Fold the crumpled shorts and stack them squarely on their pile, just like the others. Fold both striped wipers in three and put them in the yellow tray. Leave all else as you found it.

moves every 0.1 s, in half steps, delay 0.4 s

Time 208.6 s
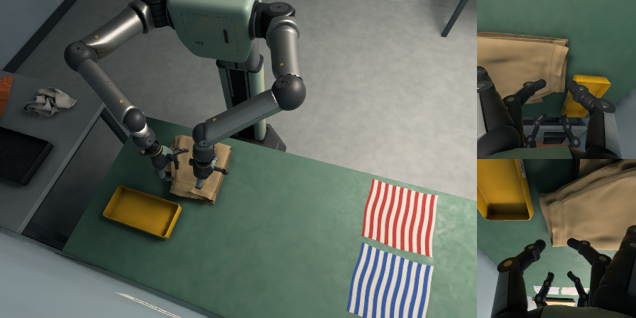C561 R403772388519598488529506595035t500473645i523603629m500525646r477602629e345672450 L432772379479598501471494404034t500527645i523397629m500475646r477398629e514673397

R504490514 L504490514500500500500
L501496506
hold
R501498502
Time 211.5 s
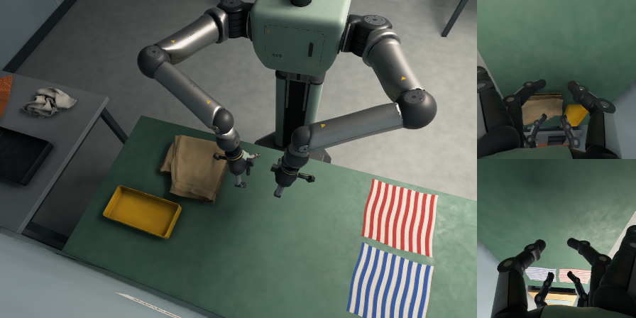C561 R479765371517597485531509595035t500473645i523603629m500525646r477602629e416668430 L508765361478597498469491405034t500527645i523397629m500475646r477398629e593668370

B503572497
B503573498
B503571498
B502569497
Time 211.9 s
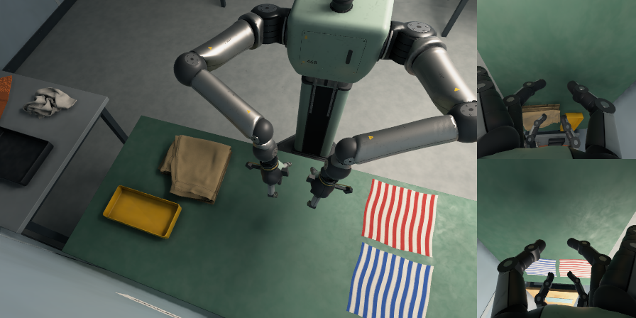C561 R508765360517597485532509594035t500473645i523603629m500525646r477602629e446668420 L537765350478598498468491406034t500527645i523397629m500475646r477398629e622668358

B502567497
B502564498
B503560498
B502557498
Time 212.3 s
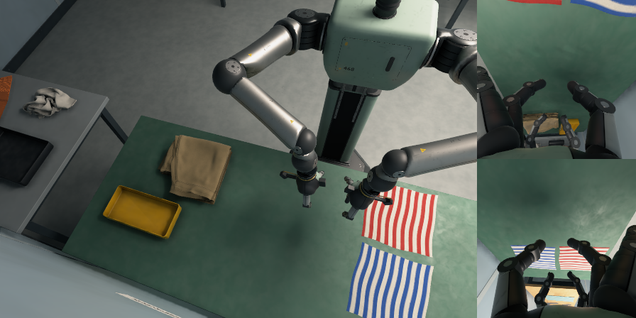C561 R537765349517597485533509594035t500473645i523603629m500525646r477602629e475668409 L566765339478597499468491406034t500527645i523397629m500475646r477398629e651668347

B502554498
B502549498
B502545498
B501542498
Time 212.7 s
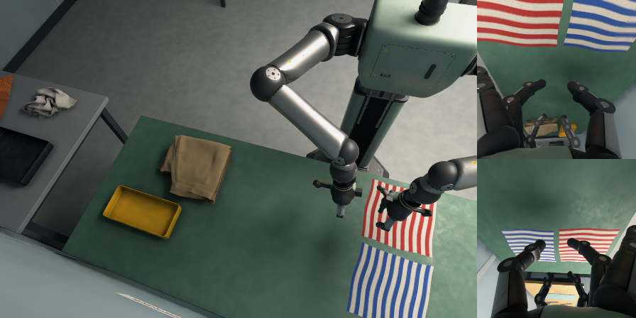C561 R563765340516597485533509594035t500473645i523603629m500525646r477602629e501668400 L591765329478597499467491406034t500527645i523397629m500475646r477398629e676668336

B501536498
B501530499
B501526499
B501520499
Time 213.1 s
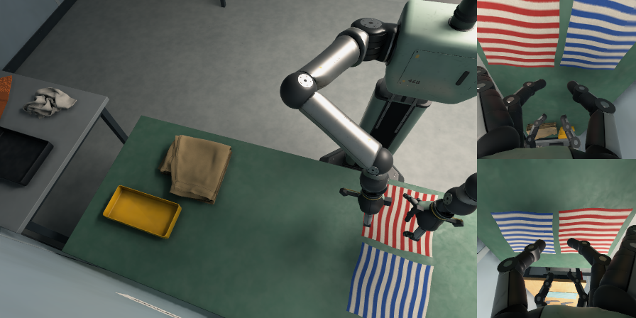C561 R582765332516597485534509594035t500473645i523603629m500525646r477602629e521668393 L611765321478597499466491406034t500527645i523397629m500475646r477398629e696668328

B501515499
B500509500
hold
hold
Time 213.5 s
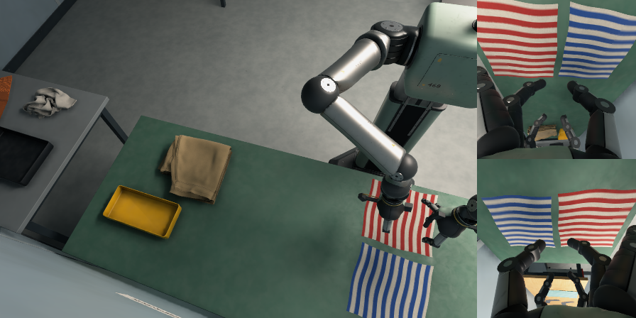C561 R595765327516597485534509593035t500473645i523603629m500525646r477602629e534668388 L623765316478597499466491406034t500527645i523397629m500475646r477398629e708668322

hold
L499498503
hold
hold
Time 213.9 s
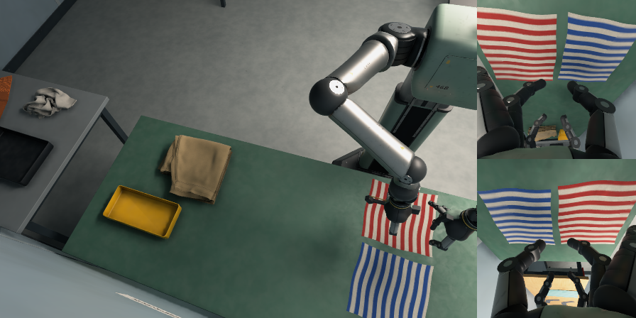C561 R599765325516597485535509593035t500473645i523603629m500525646r477602629e538668387 L627765315478597499466491406034t500527645i523397629m500475646r477398629e712668321

hold
hold
hold
R501504506499494503500 L505504504497506499500
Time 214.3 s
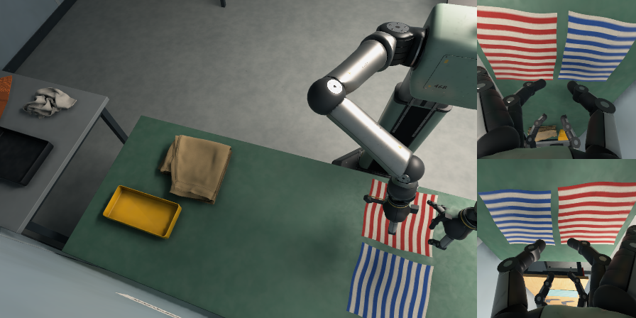C561 R598765326517597485535509593035t500473645i523603629m500525646r477602629e537668387 L626765315478598499466491406034t500527645i523397629m500475646r477398629e712668321

R501510509499486505500 L509510506495514499500
R503516512496480509500 L514516508492520495500
R505520516495474510500 L518520510490526495500
R505522520495470510500 L519524516490530495500
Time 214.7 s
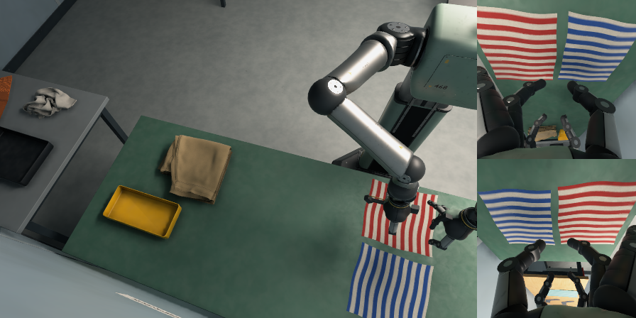C561 R598765326516597485534509594035t500473645i523603629m500525646r477602629e537668387 L627765315478598499465491407034t500527645i523397629m500475646r477398629e712668321

R505524523496470512500 L520524518490530495500
R504524526496470512500 L521524520489530493500
R505526527496468512500 L520524521487532494500
R508526528496468512500 L521526522487532494500
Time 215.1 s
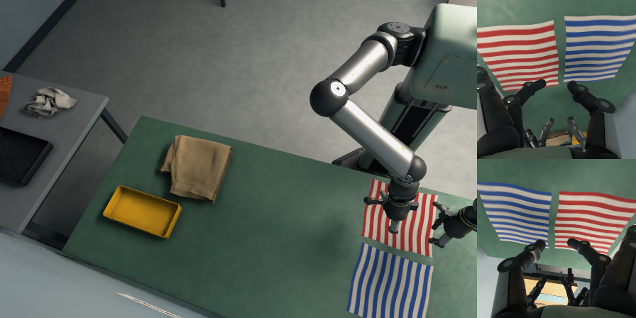C561 R598769328513598484517513598035t500473645i523603629m500525646r477602629e539668386 L630769317481598496450487415034t500527645i523397629m500475646r477398629e712668321

R509526530494468513500 L520526525489532493500
R510524531494468513500e515500486 L521526527490532495500e491498501
R508524533496470512500 L522524529490530495500e488502500
R508524533496470512500 L522524529487530494500
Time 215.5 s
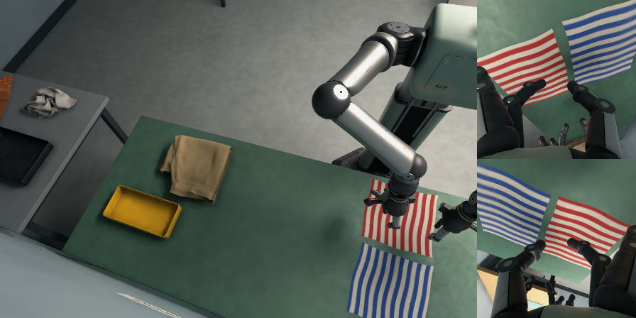C561 R599775333508598483493517598035t500473645i523603629m500525646r477602629e540669384 L634775320484598492431483430034t500527645i523397629m500475646r477398629e711669321

R509526534496468512500 L523526530487532494500
R512526535496468512500 L521526531490532495500
R512526535496470512500 L521524531489532493500
R511524538494470513500 L523524533489532493500
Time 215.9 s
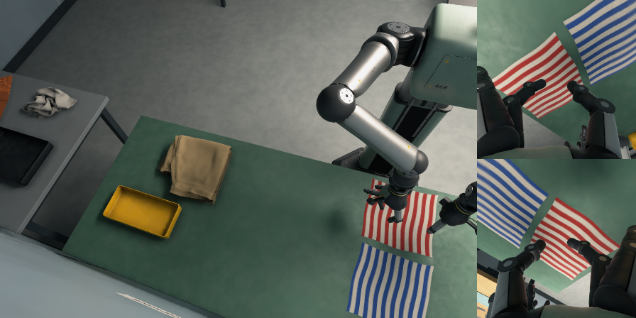C561 R601781340503598481468519593035t500473645i523603629m500525646r477602629e543669382 L639781326486598487415481450034t500527645i523397629m500475646r477398629e709669321

R511524538494470513500 L521526534490530495500e489526497
R511526538496468512500 L519526535488530496500e495538496
R512526539496468512500 L522524536487532494500e493536497
R513522541496470512500e517528485 L522522540489532493500e486528499
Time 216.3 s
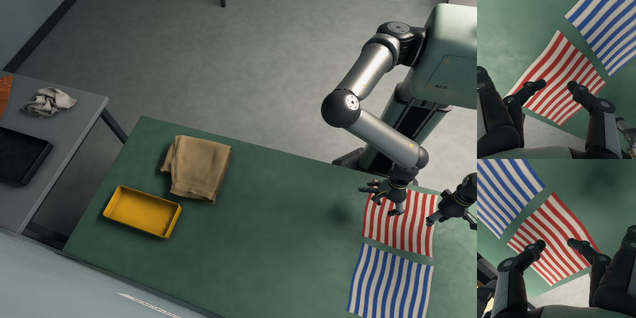C561 R603787347498597477445518582035t500473645i523603629m500525646r477602629e546672379 L643787332487597481405482474034t500527645i523397629m500475646r477398629e707671320

R514522546496470512500e513542487 L523522542489530493500e486532499
R516520549494468513500e519544486 L523520545487530494500e493550497
R517520551494468513500e520546488 L523520549488532496500e501558497
R519522554496468512500e522554489 L527522552490532495500e496558505
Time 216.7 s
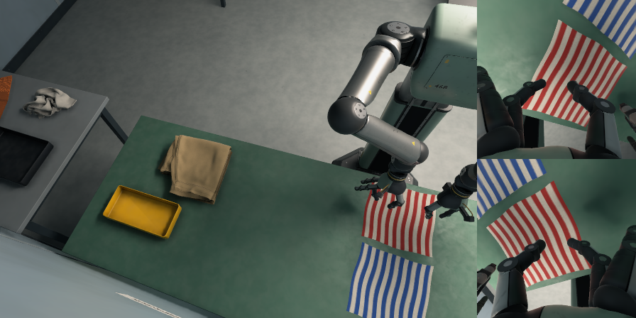C561 R605792355495596473426515566035t500473645i523603629m500525646r477602629e550675375 L648792339486596476401485499034t500527645i523397629m500475646r477398629e705678320

R519524554496470512500e535550484 L527524552489530493500e475552506
R519526554496470512500 L523526554487530494500e458548507
R519530554496470512500 L522530555487530494500e449548512
R517534551495476510500 L519534550490526495500e453550515
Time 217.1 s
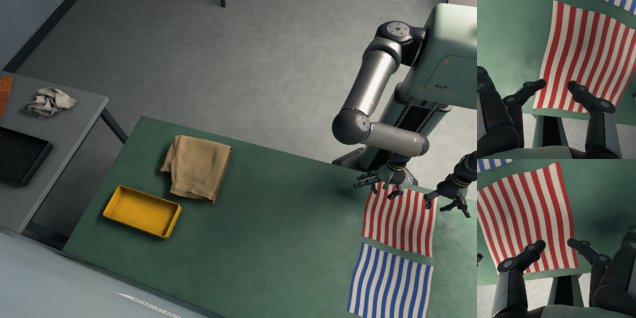C561 R609797365494594468411509546035t500473645i523603629m500525646r477602629e554684372 L653797349484594471403490523034t500527645i523397629m500475646r477398629e703687320

R515538544495482508500 L517536543493518497500e461550517
R514536534499490505500 L514536534496510498500e473544514
R509528523 L509530523
R504518514500500500500 L504518514
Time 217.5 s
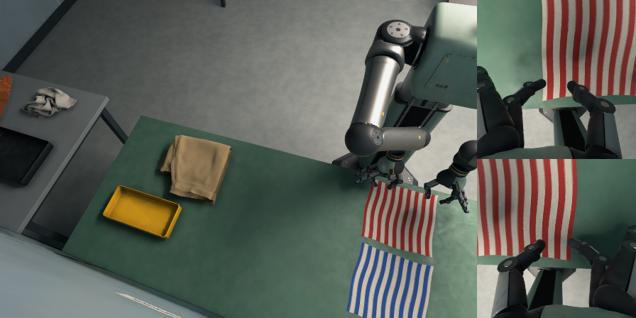C561 R613803376493593463403502524035t500473645i523603629m500525646r477602629e564695368 L658803360481593467411498545034t500527645i523397629m500475646r477398629e695698322

R501506506
L499498503
hold
hold
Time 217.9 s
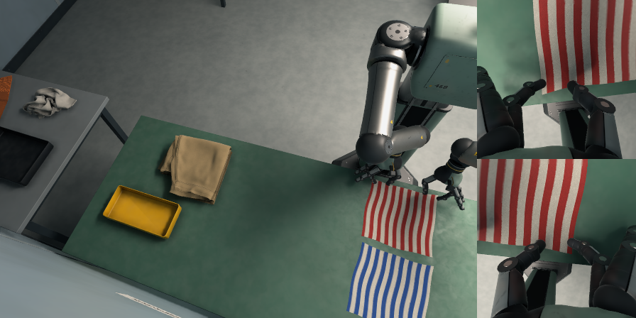C561 R615811382493592462402500518035t500473645i523603629m500525646r477602629e574705366 L660811366480592466414500551034t500527645i523397629m500475646r477398629e688708325

R501502502 L499502503e515506498
R501506502 L498506501e527510498
R500510500 L497510499e529512498
R502512499 L496512500e529514498
R503510501e485510507 L497510502e527514498
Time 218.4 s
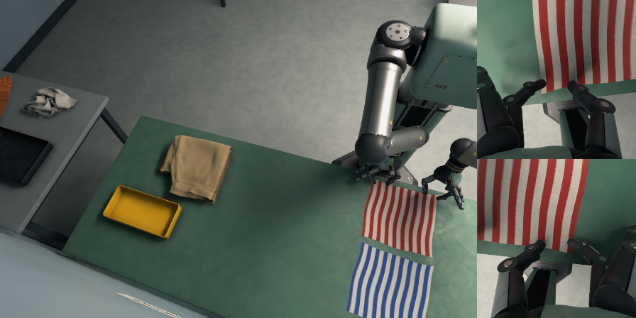C561 R615811383493592462402500518035t500473645i523603629m500525646r477602629e574706366 L660811366480592466414500551034t500527645i523397629m500475646r477398629e688709326

R501506502e480512510 L499506503e524510497
Re485508507
L501506502
hold
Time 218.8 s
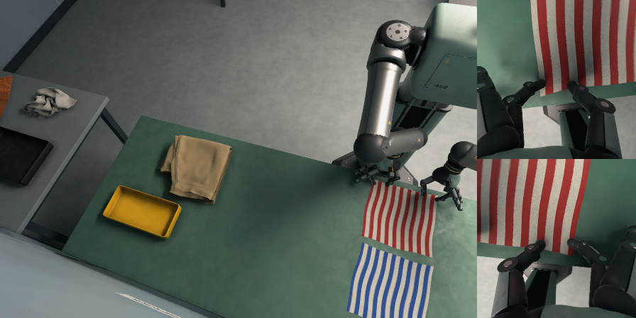C561 R615813382493592462402500518035t500473645i523603629m500525646r477602629e573707367 L660814365480592466414500551034t500527645i523397629m500475646r477398629e694712325

hold
R501502502t500503500m500497500 L499506503t500498500m500503500
R503502501t500505500m500495500 L498506504t500496500m500504500
R505502501 L496506505
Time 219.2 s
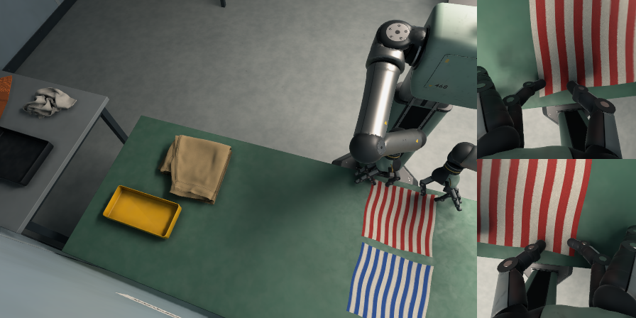C561 R615814382493592461402501518034t500473645i523603629m500525646r477602629e570709368 L659814365480592466414499551033t500526645i523397629m500475646r477398629e697714325

R504502500t500505500m500495500 L496506505t500496500m500504500
R504502500t500504500m500495500 L496506505t500497501m500504501
R503502501t500504500 Lt500497501
R503502501t500504500m500495500 L498506504t500497501m500504500
R504502500t500504500m500495500 L496506505t500496500m500505500
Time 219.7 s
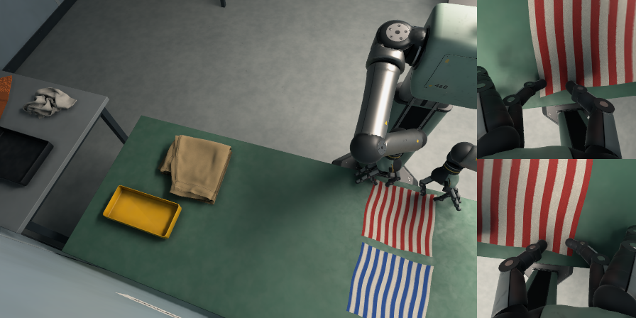C561 R616814382494592461402501518028t500476645i523603629m500522646r477602629e571709368 L659814366480592466414500551029t500523644i523397629m500477646r477398629e696714326

R505502501t500504500m500495500 L496506505t500496500m500506500
R505502501t500504500m500495500 L496506505t500496500m500505500
Rt500504501m500495500 L496506505m500505500
R503502501m500495500 L496506505t500497501m500505500
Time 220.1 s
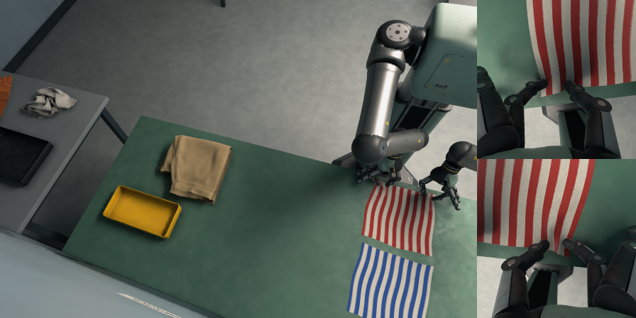C561 R617814382494592461402501518019t500480645i523603629m500517646r477602629e572709368 L658814366480592466414500551024t500520645i523397629m500479647r477398629e695715326

Rt500504500m500495500 Lt500497501m500505500
Rt500505500m500495500 Lt500497501m500504500
Rm500495500 Lt500497501m500505500
Rt500505500m500494500 Lt500496500m500505500
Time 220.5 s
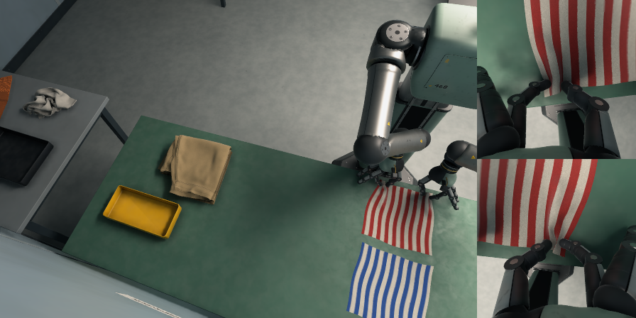C561 R618814382493592461402501518009t500484644i523603629m500511647r477602629e573710368 L657814367480592466414500551014t500516644i523397629m500484646r477398629e693716327

Rt500505500m500493499 Lm500505500
Rt500506500 Lt500496500m500505500
Rt500508497i500499501m500488495r500500501 Lt500496500m500505500
R500506500t500519491i500496503m500472484r500498502 Lm500506500
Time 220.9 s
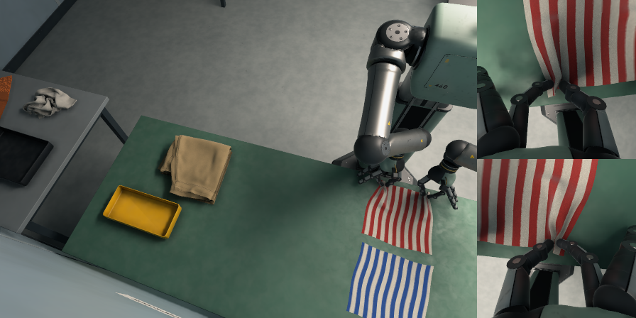C561 R619814382494592461402501518003t500487645i523603629m500507647r477602629e574710367 L656814367479592466414499551006t500512644i523397629m500489646r477398629e693716327

Rt500528484i500494505m500460471r500494505 Lt500495500m500506500
Rt500530482i500494505m500458467r500494505 Lt500494499m500507499
Ri500494505m500458468r500494505 Lt500494498m500509496r500500501
R498504501t500529483i500494505r500494505 L502508499t500483492i500503502m500525486r500503503
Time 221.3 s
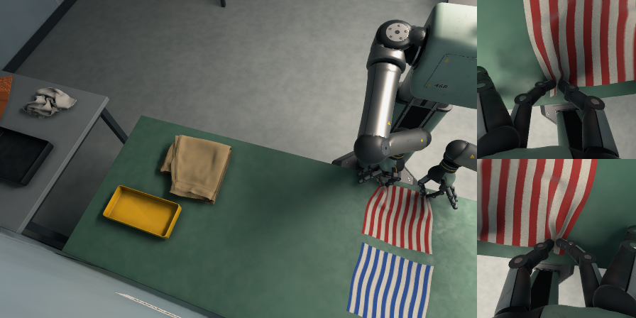C561 R619814382494592461402501518001t500487646i523603629m500506648r477602629e574710367 L656813367479592467414499551001t500512645i523397629m500492647r477398629e693716327

R497498499504500500500i500493505r500493505 L502502496504500495500t500473485i500506505m500538473r500506505
R495488496511500498500i500493504r500493504 L502492492509500495500t500470482i500506505m500541468r500506505
R495478491516500495500i500496503r500493504e437464515 L498480489515500493500i500506505m500541469r500506505
R497472490519500493500t500525486i500494503m500463474r500493504e418468527 L495470489519500493500t500474486i500506505m500537475r500506505
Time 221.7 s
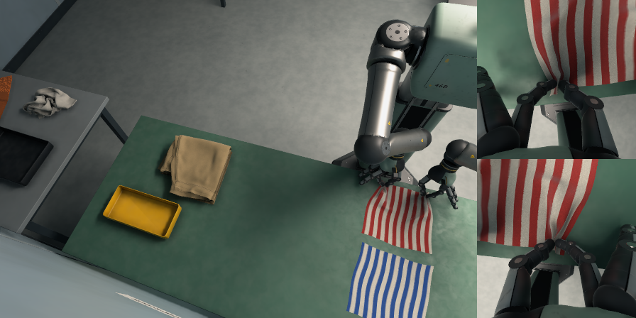C561 R619814381494592461402501518000t500488645i523596635m500505647r477597634e574710367 L656813367479592467414499551000t500512646i523397629m500494648r477397629e693716327

R496468486523500491500t500520490i500493504m500470482r500493504e418464531 L493468488523500491500t500480490i500507505m500529483r500507505
R495470484525500492500t500515493i500496502m500477488r500493504 L492470486524500490500t500485493i500507505m500523488r500507505
R494474483527500491500i500496502r500493503 L491474482527500491500r500507504
R495478480526500489500 L492476479527500491500i500504503r500507504
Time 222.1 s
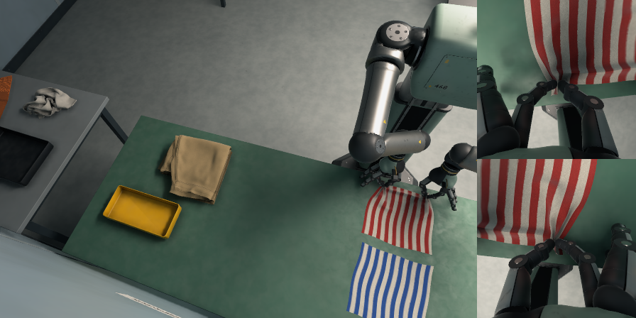C561 R618812380495595468402501518000t500488645i523588640m500505647r477588640e567705369 L656812366483595472414499551000t500511646i523404635m500494647r477403634e697710324

R492480479526500489500 L494480478527500491500t500482491i500502501m500526485
R490484480527500491500i500498501 L492484479525500492500t500484493i500500499m500523488r500505503
R491486477525500492500t500516492m500475486 L492488479525500492500r500505502
R492490479524500490500t500515493m500477487 L493490481527500491500
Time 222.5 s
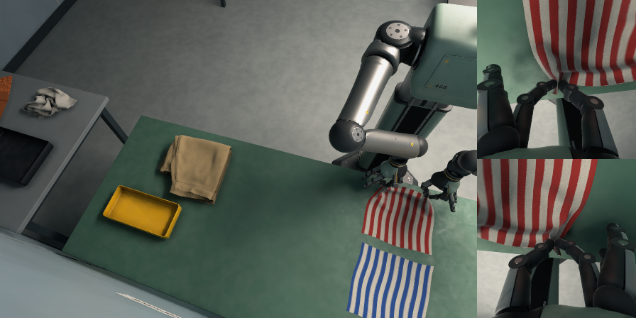C561 R617806377501599485402504519000t500488646i523583643m500505648r477580644e553697374 L655806363489599490414496550000t500511646i523411640m500494648r477411640e706700321

R492492479526500489500 L492492479526500489500
R493494481527500491500 L492494479524500490500r500503501
R492496479525500492500 L492496479525500492500r500502501
R491498477525500492500 L491498477525500492500
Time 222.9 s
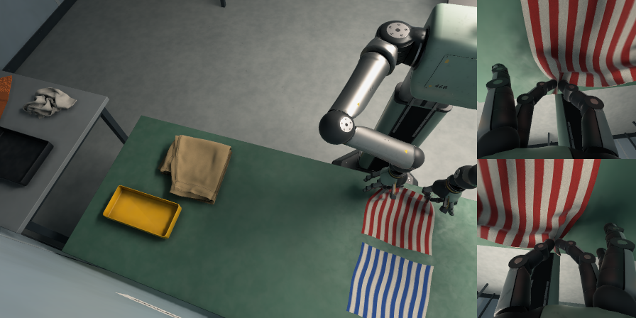C561 R615802372508600505402507519000t500488646i523580644m500505648r477577645e546692378 L653802358496600509413492549000t500511646i523416643m500494648r477418644e712694320

R491502477525500492500 L493502476524500490500
R490508476525500492500 L493506476526500489500
R489512474525500492500 L491512473527500491500
R491516473524500490500 L490516471525500492500
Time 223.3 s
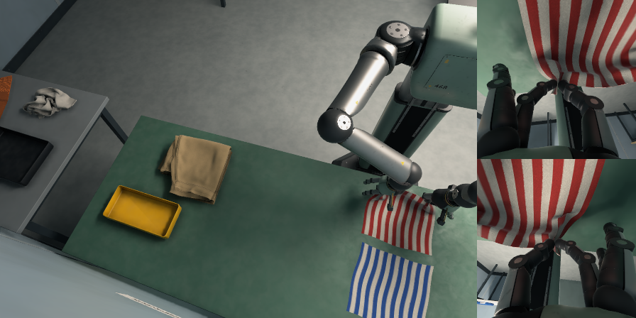C561 R613801368516596524403511521000t500488646i523580645m500505648r477577645e546691378 L651801354503596528412489547000t500511646i523417643m500494648r477422645e711693320

R490520471523500491500 L490520471521500492500
R490522471519502493500 L491522473518500491500
R491522477516502495500 L491522477515500493500
R492520484511500495500 L491520482511500495500
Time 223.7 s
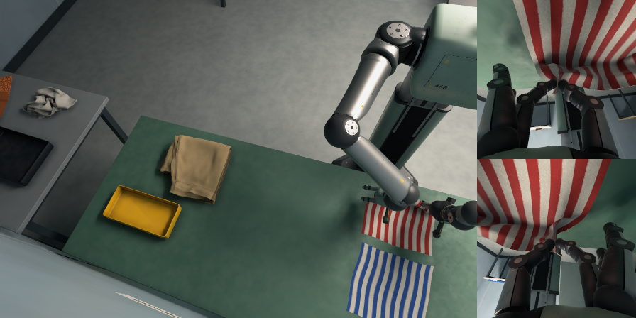C561 R611802362522588542404513524000t500488646i523580645m500505648r477577645e551694374 L650802348510588547412487545000t500511646i523417643m500494648r477422645e703696320

R497512490 L497512490
R500502496502500499500
R501498502 L501498502500500500500
hold
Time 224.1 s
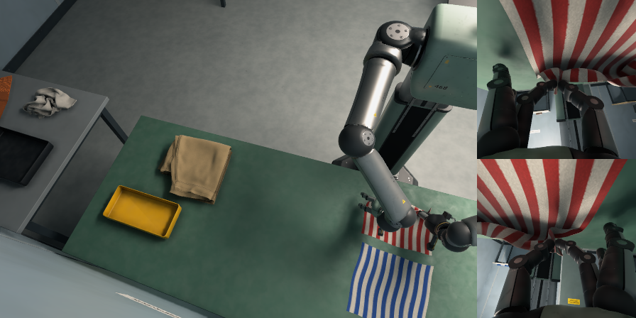C561 R609807356528579554405515527000t500488646i523580645m500505648r477577645e562699369 L647807342515579559411485543000t500511646i523417643m500494648r477422645e690701323

hold
hold
hold
hold
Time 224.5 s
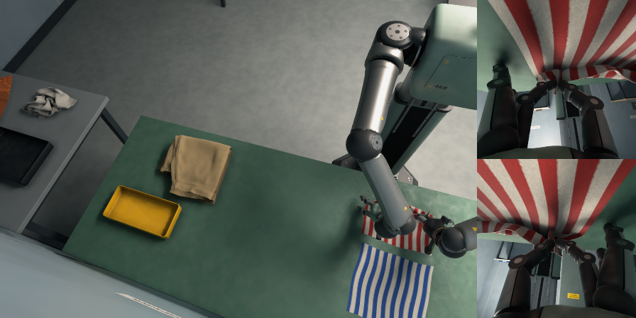C561 R609808355529577557405516527000t500488646i523580645m500505648r477577645e566701368 L647808341516577562411485542000t500511646i523417643m500494648r477422645e686702324

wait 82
R498498501504500500500 L503498501504500500500
R496498500510500497500 L502498499510500497500
R496498500516500495500 L502498496515500493500
R495496499517500494500 L502496496517500494500e432514530
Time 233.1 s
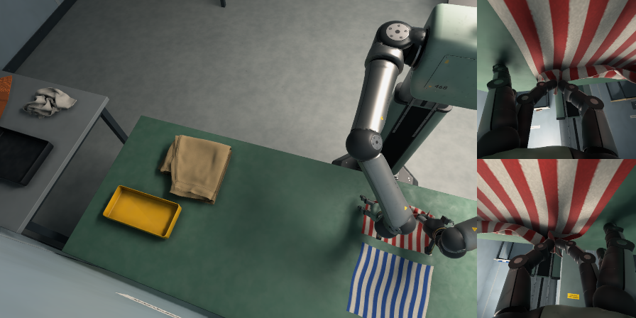C561 R609808355529577557405516527000t500488646i523580645m500505648r477577645e566701368 L647808341516577562411485542000t500511646i523417643m500494648r477422645e685702325

R496496498513500494500m500477488 L501494497514500496500
R499494498510500497500 L501494497510500497500
hold
hold
